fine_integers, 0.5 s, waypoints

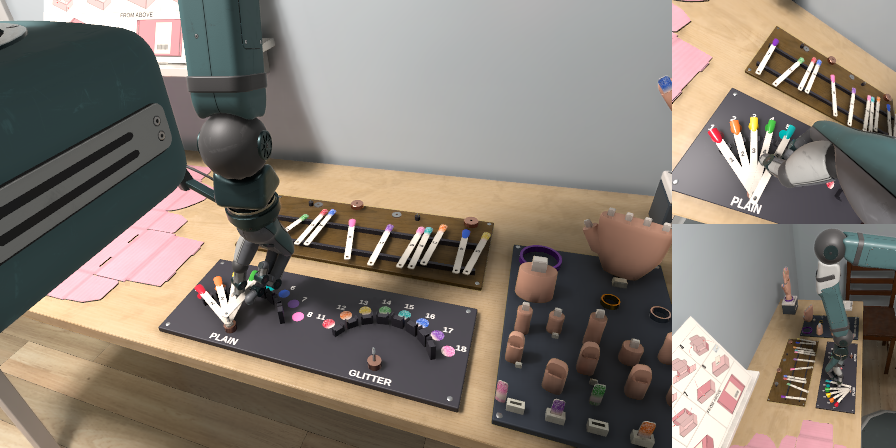R 341 51 839, -49 21 -85, 81 -26 -53, 0, tips 43 48 119, 20 47 120, 5 40 64. Base. Camera -45 -256 1273, 76 33 -56, 34 -93 -9
34096,5108,83905,-21438,-15397,3906,0,4300,4789,11874,2000,4659,12008,511,3978,6398,0,0,0

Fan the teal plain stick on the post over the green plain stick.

34152,5141,83618,-21438,-15402,3894,0,4106,4881,11885,2002,4568,11991,510,3986,6401,-2,0,1
